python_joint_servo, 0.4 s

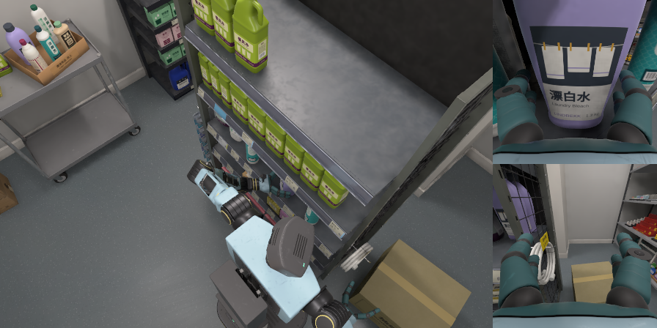R joints -47 68 -38 125 80 75 42, 290 -278 105, 100 1 0, 1 -100 0, 112, tips 19 -67 131, 19 67 130, -19 67 130, -19 -67 131. L joints -6 73 -53 92 48 55 96, 417 315 65, 82 -57 1, -57 -82 0, 112, tips 18 70 129, 19 -70 129, -19 -70 129, -19 70 129. Torso joints 733. Base. Camera -175 -181 1655, 28 39 -88, 77 -63 -3
right.servo_j([-0.823, 1.179, -0.667, 2.181, 1.396, 1.306, 0.729])
right.gripper.move(0.112)
right.move_thumb(0.019, -0.067, 0.131)
right.move_index(0.019, 0.067, 0.130)
right.move_middle(-0.019, 0.067, 0.130)
right.move_ring(-0.019, -0.067, 0.131)
left.servo_j([-0.098, 1.282, -0.929, 1.604, 0.832, 0.962, 1.677])
left.gripper.move(0.112)
left.move_thumb(0.018, 0.070, 0.129)
left.move_index(0.019, -0.070, 0.129)
left.move_middle(-0.019, -0.070, 0.129)
left.move_ring(-0.019, 0.070, 0.129)
torso.move(0.733)
base.move(0.000, 0.000, 0.000)

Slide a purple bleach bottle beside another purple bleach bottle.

right.servo_j([-0.823, 1.178, -0.667, 2.181, 1.394, 1.307, 0.729])
right.move_thumb(0.019, -0.068, 0.131)
right.move_index(0.019, 0.067, 0.131)
left.servo_j([-0.063, 1.251, -0.920, 1.607, 0.823, 0.901, 1.680])
left.move_thumb(0.018, 0.070, 0.128)
left.move_ring(-0.019, 0.070, 0.128)
